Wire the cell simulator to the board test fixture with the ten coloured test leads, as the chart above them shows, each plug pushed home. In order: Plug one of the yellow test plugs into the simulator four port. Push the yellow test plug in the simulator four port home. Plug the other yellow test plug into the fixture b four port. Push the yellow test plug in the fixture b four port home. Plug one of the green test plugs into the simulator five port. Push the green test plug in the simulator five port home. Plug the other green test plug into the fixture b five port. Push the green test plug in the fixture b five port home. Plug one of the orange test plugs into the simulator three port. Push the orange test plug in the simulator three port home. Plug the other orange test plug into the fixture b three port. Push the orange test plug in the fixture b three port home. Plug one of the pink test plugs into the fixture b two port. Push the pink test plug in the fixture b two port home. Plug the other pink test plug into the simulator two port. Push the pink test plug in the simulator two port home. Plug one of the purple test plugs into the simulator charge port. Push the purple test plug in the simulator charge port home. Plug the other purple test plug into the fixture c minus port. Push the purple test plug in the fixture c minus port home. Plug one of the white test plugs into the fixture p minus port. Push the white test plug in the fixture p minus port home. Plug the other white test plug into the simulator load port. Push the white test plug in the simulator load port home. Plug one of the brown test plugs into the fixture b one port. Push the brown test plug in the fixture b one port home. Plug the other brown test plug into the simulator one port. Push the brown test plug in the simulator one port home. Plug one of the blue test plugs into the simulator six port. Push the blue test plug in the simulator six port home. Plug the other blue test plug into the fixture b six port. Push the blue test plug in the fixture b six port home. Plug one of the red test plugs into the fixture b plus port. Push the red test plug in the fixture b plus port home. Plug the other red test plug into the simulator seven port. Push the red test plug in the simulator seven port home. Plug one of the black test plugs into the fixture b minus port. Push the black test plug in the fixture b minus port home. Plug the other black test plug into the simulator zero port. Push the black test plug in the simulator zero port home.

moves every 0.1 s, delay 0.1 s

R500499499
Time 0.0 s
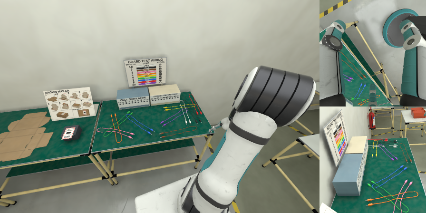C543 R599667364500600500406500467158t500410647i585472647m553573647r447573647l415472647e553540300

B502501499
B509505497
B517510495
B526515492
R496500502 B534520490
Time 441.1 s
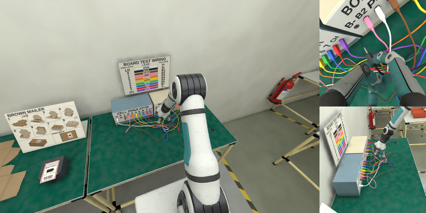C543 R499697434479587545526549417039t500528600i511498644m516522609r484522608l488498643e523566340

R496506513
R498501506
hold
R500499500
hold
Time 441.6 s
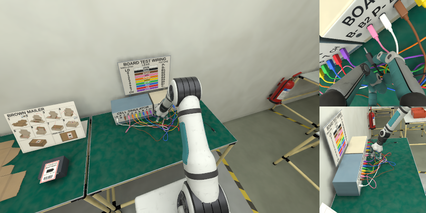C543 R497699438479587546526550417039t500528600i511498644m516522609r484522608l488498643e522569342

hold
R501499500501501500500
R501499502
R500499505502502501500
R499500509502502501500
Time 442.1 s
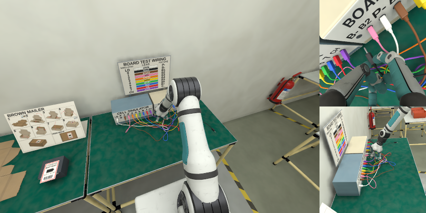C543 R497699440480586547525551418039t500528600i511498644m516522609r484522608l488498643e522569343

R498500512
R497500513
R496499513
R497499510
R498498506
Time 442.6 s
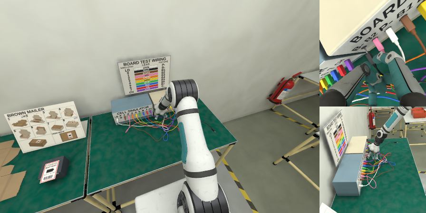C543 R495699446480585548524552418039t500528600i511498643m516522609r484522608l488499643e521573345

R499498503
hold
hold
R500499503
R500498504
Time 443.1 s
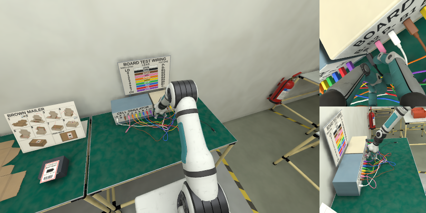C543 R494699448480585548524552418039t500528600i511500643m516522609r484522608l488500643e521574346

R499498505
R499499505
R499501503
R500500502
R501500500
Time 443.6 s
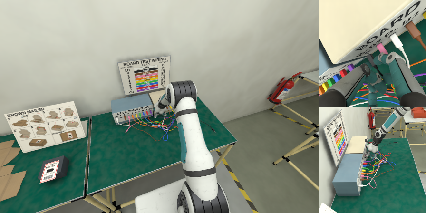C543 R494699449480585548524552418039t500528600i511501643m516522609r484522608l488501643e520575347

R502499499
hold
hold
Ri506498500l494498500
hold
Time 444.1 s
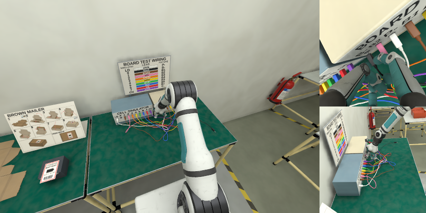C543 R494699449480585548524552418039t500528600i512500643m516522609r484522608l488501643e521575346

Ri506498500l494498500
R501499499i506498500l494498500
Ri506499500l494498500
Ri506499499l496499499
Ri507500499
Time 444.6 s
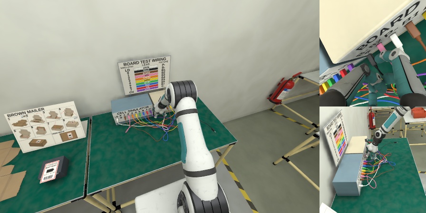C543 R494699449480585548524552418039t500528600i516498640m516522609r484522608l479498642e521575346

Ri507500500l500500499
Ri510500503
Ri511499505
Ri508500504
Ri505501504
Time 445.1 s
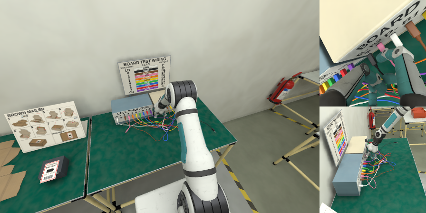C543 R494699449480585548524552418039t500528600i521497640m516522609r484522608l479498641e521575346

Ri503501503
R503501497i500502502
R503502493499499500500i500502502
R504503491498498500500i501502502
R504502491i504502503
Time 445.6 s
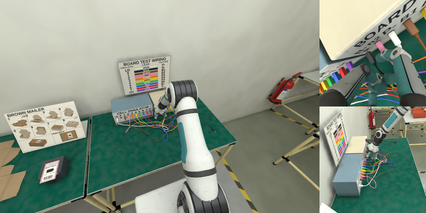C543 R495700446480586547525551418039t500528600i520499642m516522609r484522608l479498641e521574346

R502500495499499500500i501498502l501499502
Ri501497502
Ri499497501
Ri498496501
Ri493497500l507499500
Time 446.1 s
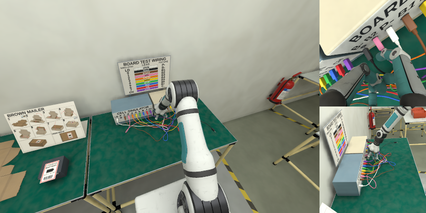C543 R495700445479586546526550417039t500528600i520496644m516522609r484522608l480497643e521574345

Ri493499500l508499499
Ri491503497l508500498
Ri490504495l509502497
Ri490504495l509503497
Ri490504494l509503496
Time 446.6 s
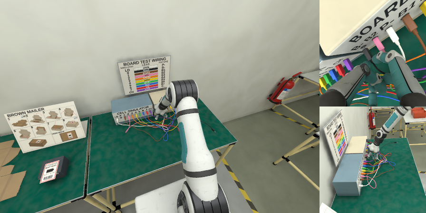C543 R495700445479586546526550417039t500528600i510497642m516522609r484522608l489497642e521574345

Ri489503493l510502495
hold
R501499498
hold
hold
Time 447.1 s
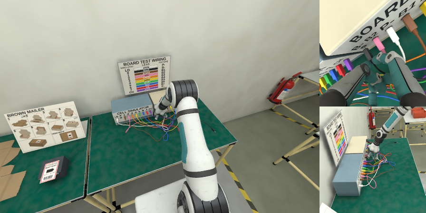C543 R495700445479586546526550417039t500528600i510498642m516522609r484522608l490498643e521573345

Rl510502494
hold
R500499500
R500499502
R499498505
R498498508
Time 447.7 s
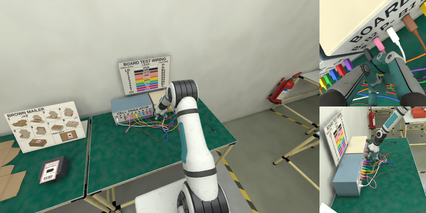C543 R495700446479586546526550417039t500528600i510500642m516522609r484522608l490499643e521574346

R497498510
R497498510
R497497510i489495495l509494496
R497497509i490493496l509492497
R498496509l509490498
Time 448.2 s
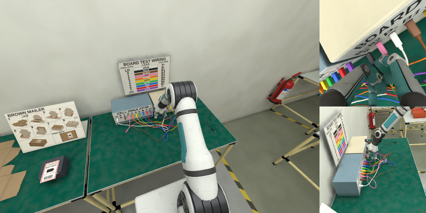C543 R494699449479587545526549417039t500528600i510506640m516522609r484522608l490507640e520576348

R498496509
Rl508491498
R498498506
R498499506
R498500506
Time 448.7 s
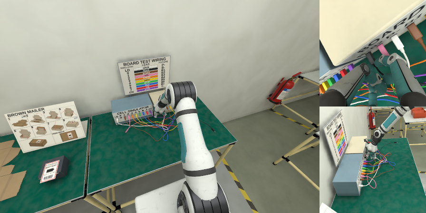C543 R494699450479587545526549417039t500528600i510506640m516522609r484522608l490506641e520576348

R499501505
R501501501
R502500497
R502500494
R502499494
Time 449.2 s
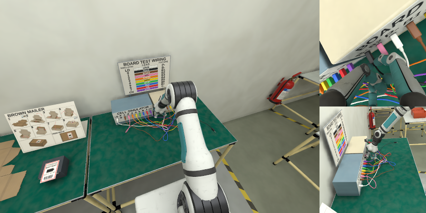C543 R494699448479587546526550417039t500528600i510501641m516522609r484522608l490502642e521575347

hold
hold
Ri501499499l497498499
Ri506498500l494498500
hold
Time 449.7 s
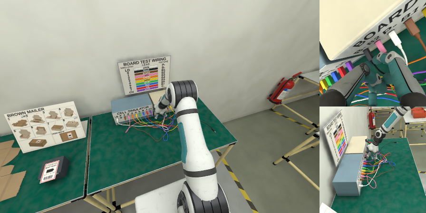C543 R495699447479586546526550417039t500528600i511498642m516522609r484522608l489498642e521574346

R501499499i506498500l494498500
Ri507497501l494497501
Ri503498503l497498503
Ri501498503
Ri498498502
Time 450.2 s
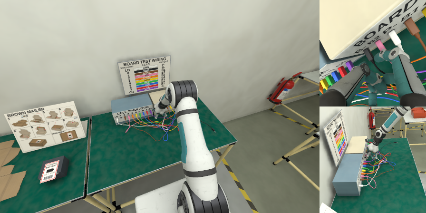C543 R495699447479586546526550417039t500528600i517496642m516522609r484522608l481495644e521574346

Ri498498502
Ri500498502
Ri504499503
Ri508499503
R501499499i511501503
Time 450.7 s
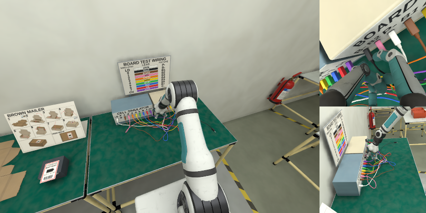C543 R495699447479586546526550417039t500528600i515494645m516522609r484522608l481495645e521574346

R502498498i511502502
R503495495i511503502
R505486490499500500500i510504501
R508477485498499499500i505502501
R514476479496495498500i495499500
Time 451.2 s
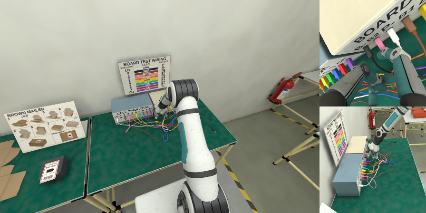C543 R496695444479587545527549417039t500528600i526497646m516522609r484522608l481495645e522569342

R521479476493489497500i492497500l501500501
R533486478490478495500i492497500
R545493480489467493500
R553497482490459492500
R557498483491455491500
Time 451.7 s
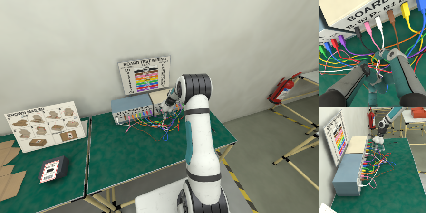C543 R512688432475594523562534429039t500528600i518494647m516522609r484522608l482495646e533564340

R558498483494453490500
R557499484496452490500
R556499486498452492500
R555499489500452495500
R554500491500452497500
